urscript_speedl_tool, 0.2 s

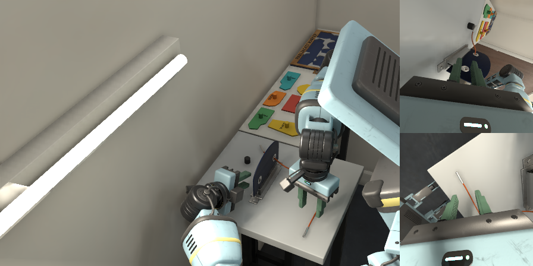R 201 906 801, 1 100 1, -71 0 70, 40. L 44 907 913, 58 37 73, 20 -93 32, 22. Base. Camera 969, -5 63 78, 100 9 0

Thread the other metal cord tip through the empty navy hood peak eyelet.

speedl(in_tool([0.053, -0.042, 0.063, 0.00, 0.01, -0.35]), a=5) # right
rq_move(163) # right
speedl(in_tool([0.000, 0.000, 0.000, 0.00, 0.00, 0.00]), a=5) # left
rq_move(205) # left
set_base([0.000, 0.000, 0.00])
